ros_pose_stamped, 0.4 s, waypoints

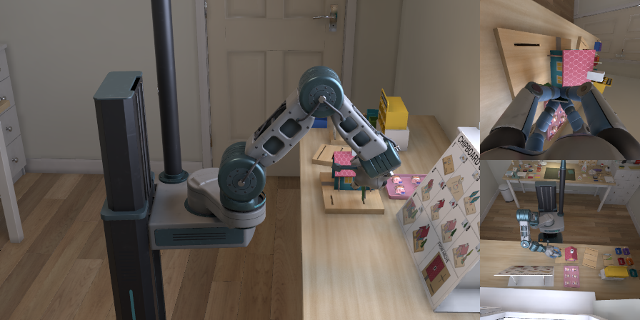R 498 102 108, 7 82 -57, 74 35 58, 2, tips 0 -11 156, 11 0 156, 0 11 157, -11 0 156. Base. Camera 109 -1387 856, 2 91 -42, 100 -3 -2
pose: {position: {x: 0.4976, y: 0.1018, z: 0.1076}, orientation: {x: -0.374, y: -0.805, z: -0.433, w: 0.160}}
gripper: {position: 0.0024}
thumb: {thumb_x: 0.0000, thumb_y: -0.0108, thumb_z: 0.1559}
index: {index_x: 0.0111, index_y: 0.0000, index_z: 0.1563}
middle: {middle_x: 0.0000, middle_y: 0.0106, middle_z: 0.1568}
ring: {ring_x: -0.0111, ring_y: 0.0000, ring_z: 0.1562}
base: {forward: 0.0000, left: 0.0000, turn_left: 0.000}

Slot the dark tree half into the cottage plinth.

pose: {position: {x: 0.5002, y: 0.1015, z: 0.1056}, orientation: {x: -0.381, y: -0.797, z: -0.441, w: 0.157}}
gripper: {position: 0.0000}
thumb: {thumb_x: 0.0000, thumb_y: 0.0082, thumb_z: 0.1446}
index: {index_x: -0.0191, index_y: 0.0000, index_z: 0.1332}
middle: {middle_x: -0.0010, middle_y: -0.0223, middle_z: 0.1309}
ring: {ring_x: 0.0201, ring_y: 0.0000, ring_z: 0.1329}
